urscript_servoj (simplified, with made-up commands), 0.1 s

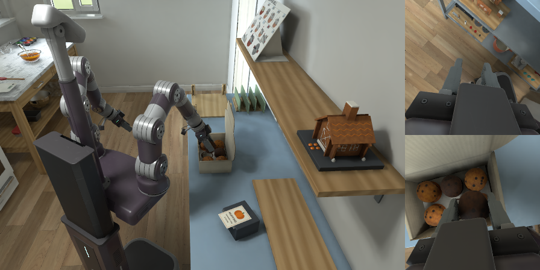R joints -9 5 46 91 -49 37 107, 464 -227 134, 25 -42 -88, -86 -52 0, 54. L joints 32 -5 37 129 -86 -29 33, 365 253 137, 52 -24 -82, -43 -90 -1, 38. Torso joints 727. Base. Camera -525 -769 997, 70 42 -58, 52 -86 0
right: servoj([-0.1548, 0.0787, 0.8072, 1.5913, -0.8472, 0.6412, 1.8681])
right: rq_move(108)
left: servoj([0.5627, -0.0824, 0.6402, 2.2514, -1.5060, -0.5073, 0.5800])
left: rq_move(152)
set_torso([0.727])
set_base([0.000, 0.000, 0.0000])

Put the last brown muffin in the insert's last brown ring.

right: servoj([-0.2266, 0.1995, 0.7502, 1.4724, -0.7924, 0.6821, 1.8262])
right: rq_move(110)
left: servoj([0.5634, -0.0815, 0.6395, 2.2515, -1.5077, -0.5084, 0.5805])
set_base([0.000, 0.000, 0.0004])
